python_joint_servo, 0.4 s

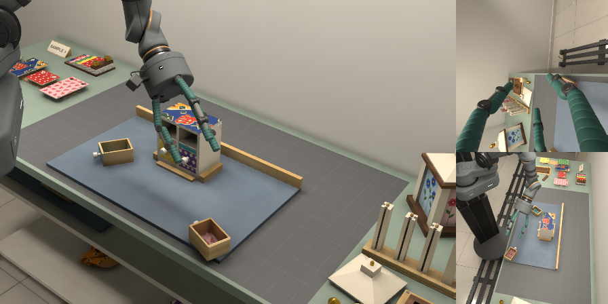R joints -70 50 47 122 114 -66 -144, 495 26 241, 29 -77 -56, -90 -3 -42, 86. Torso joints 903. Base. Camera 307 -931 864, 21 81 -54, 97 -22 5
arm.servo_j([-1.223, 0.876, 0.826, 2.125, 1.996, -1.149, -2.518])
arm.gripper.move(0.086)
torso.move(0.903)
base.move(0.000, 0.000, 0.000)

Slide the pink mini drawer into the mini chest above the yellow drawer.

arm.servo_j([-1.223, 0.852, 1.017, 2.057, 1.933, -1.140, -2.373])
